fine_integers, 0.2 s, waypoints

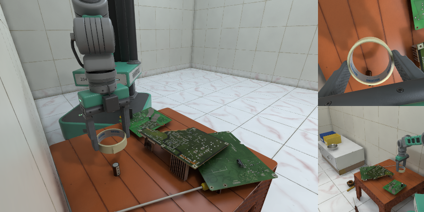R 597 246 419, -1 0 -100, -70 72 0, 79. Camera 962 421 686, -91 -10 -41, -10 99 -2
59713,24568,41934,11752,-29055,30,7876

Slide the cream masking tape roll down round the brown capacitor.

65065,27153,41334,11644,-29156,75,7665
